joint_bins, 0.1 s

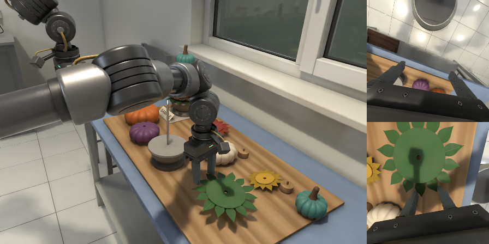R joints 103 19 -129 56 -68 26 34, 665 -329 77, 1 -6 -100, -100 -6 0, 49. L joints 143 -4 -133 106 -32 40 -159, 457 23 243, 0 0 -100, 0 100 0, 110. Torso joints 630. Base. Camera 213 -771 583, 57 67 -47, 77 -64 2

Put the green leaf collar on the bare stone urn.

139 131 130 147 127 125 113 107 128 128 128 128 128 128 128 255 128 128 128 128
